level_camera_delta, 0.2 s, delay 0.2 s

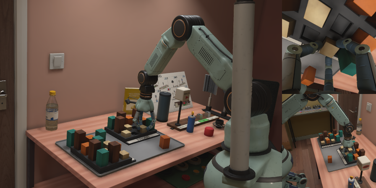R 70 593 1471, 1 100 1, 73 -1 68, 38, tips 0 -25 146, 25 12 147, -25 13 146. Base. Camera 646, 3 28 96, 99 -11 0

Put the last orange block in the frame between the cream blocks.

R516450483500505500512t500493500i505503500m496502500 B500500500
